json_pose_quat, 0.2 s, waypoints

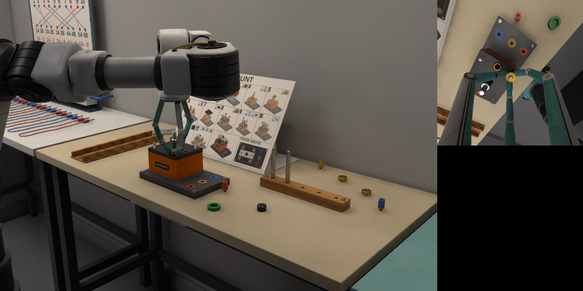R 358 -389 108, 0 0 -100, -92 40 0, 17, tips 0 -14 199, 14 9 199, -13 6 199. Base. Camera -829 -868 532, 91 27 -31, 28 -96 -1
{"arm": {"position": [0.358, -0.389, 0.108], "rotation": [0.002, -0.548, 0.836, 0.001], "gripper": 0.017, "thumb": [0.000, -0.014, 0.199], "index": [0.014, 0.009, 0.199], "middle": [-0.013, 0.006, 0.199]}, "base": [0.000, 0.000, 0.000]}

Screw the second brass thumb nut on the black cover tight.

{"arm": {"position": [0.355, -0.391, 0.109], "rotation": [-0.002, -0.250, 0.968, 0.002], "gripper": 0.003, "thumb": [0.000, 0.004, 0.192], "index": [-0.012, -0.006, 0.187], "middle": [0.016, -0.003, 0.187]}}
